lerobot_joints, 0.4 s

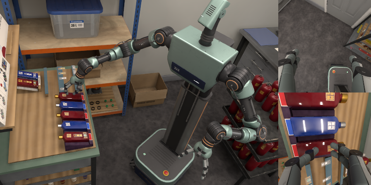R joints 5 48 86 36 -71 29, 521 -561 125, 36 -21 -91, 79 -46 42, 30, tips 0 -24 145, 12 23 147, -12 23 146. L joints -10 41 137 32 -92 119, 421 310 212, 43 0 -90, 0 -100 0, 126, tips 0 75 145, 12 -74 147, -12 -74 147. Torso joints 785. Base. Camera 1157 427 1331, -58 -41 -71, -68 73 13
{"right_j1.pos": 5.4, "right_j2.pos": 47.8, "right_j3.pos": 86.3, "right_j4.pos": 35.8, "right_j5.pos": -71.1, "right_j6.pos": 29.1, "right_grip.pos": 24, "right_thumb_x.pos": 0.0, "right_thumb_y.pos": -24.2, "right_thumb_z.pos": 145.5, "right_index_x.pos": 11.5, "right_index_y.pos": 22.7, "right_index_z.pos": 146.6, "right_middle_x.pos": -11.5, "right_middle_y.pos": 23.0, "right_middle_z.pos": 146.4, "left_j1.pos": -10.4, "left_j2.pos": 41.0, "left_j3.pos": 136.9, "left_j4.pos": 32.0, "left_j5.pos": -92.3, "left_j6.pos": 118.8, "left_grip.pos": 100, "left_thumb_x.pos": 0.0, "left_thumb_y.pos": 75.1, "left_thumb_z.pos": 145.4, "left_index_x.pos": 11.5, "left_index_y.pos": -74.1, "left_index_z.pos": 146.5, "left_middle_x.pos": -11.5, "left_middle_y.pos": -74.1, "left_middle_z.pos": 146.5, "t1.pos": 785.4, "forward.pos": 0.0, "left.pos": 0.0, "turn_left.pos": 0.0}

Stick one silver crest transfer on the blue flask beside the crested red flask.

{"right_j1.pos": -3.3, "right_j2.pos": 56.9, "right_j3.pos": 75.6, "right_j4.pos": 48.2, "right_j5.pos": -53.2, "right_j6.pos": 22.7, "right_grip.pos": 23, "right_thumb_x.pos": 0.0, "right_thumb_y.pos": -23.9, "right_thumb_z.pos": 145.0, "right_index_x.pos": 11.5, "right_index_y.pos": 22.8, "right_index_z.pos": 146.5, "right_middle_x.pos": -11.5, "right_middle_y.pos": 22.9, "right_middle_z.pos": 146.2, "left_j1.pos": -10.3, "left_j2.pos": 40.8, "left_j3.pos": 136.8, "left_j4.pos": 32.0, "left_j5.pos": -92.4, "left_j6.pos": 118.7, "left_grip.pos": 100, "left_thumb_x.pos": 0.0, "left_thumb_y.pos": 75.2, "left_thumb_z.pos": 145.4, "left_index_x.pos": 11.5, "left_index_y.pos": -74.1, "left_index_z.pos": 146.5, "left_middle_x.pos": -11.5, "left_middle_y.pos": -74.1, "left_middle_z.pos": 146.5, "t1.pos": 785.4, "forward.pos": 0.2, "left.pos": -0.1, "turn_left.pos": 0.0}
